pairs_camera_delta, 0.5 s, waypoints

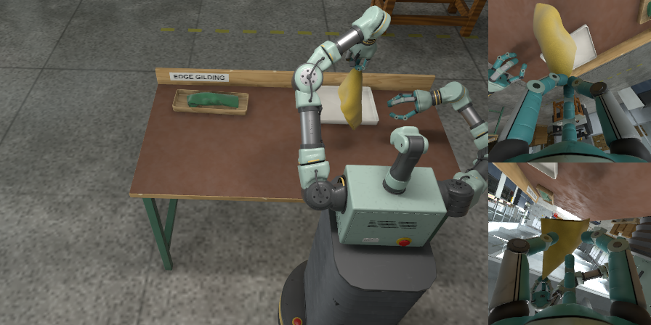R 606 -227 1671, -93 18 33, -10 74 -66, 42, tips 0 -29 146, 25 14 147, -25 15 147. L 414 -366 1511, 0 34 94, -100 -3 2, 0, tips 0 4 146, 10 -6 147, -5 -5 146. Base. Camera 1360, 1 -64 -77

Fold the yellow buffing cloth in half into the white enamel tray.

R: position x=+1 y=+2 z=-8 rotation rx=+1.8 ry=-3.5 rz=-1.3 grip=+1 thumb thumb_x=+0 thumb_y=+0 thumb_z=+0 index index_x=+0 index_y=+1 index_z=+0 middle middle_x=+0 middle_y=+1 middle_z=+0 | L: position x=+0 y=+0 z=+0 grip=+11 thumb thumb_x=+0 thumb_y=-17 thumb_z=-10 index index_x=-20 index_y=+12 index_z=-14 middle middle_x=+18 middle_y=+12 middle_z=-14
